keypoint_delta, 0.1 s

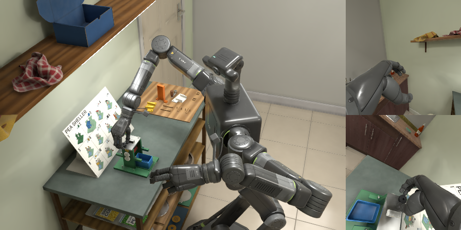R -280 1217 1415, 0 100 0, -57 0 -82, 27, tips 14 25 124, 24 68 125, 6 68 125, -10 40 65, -21 39 59. L -61 875 848, -67 65 35, 73 50 47, 61, tips 15 -8 124, 24 -85 125, 6 -85 125, -10 -40 66, -21 -39 59. Base. Camera 1382, -2 59 80, 100 3 0

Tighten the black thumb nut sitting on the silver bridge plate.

R500501501490499495510499507t502511497i499496499m500495498r500500500l500500499 L500500501503502502496497498t500500500i500500500m500500500r500500500l500500500 B500500500
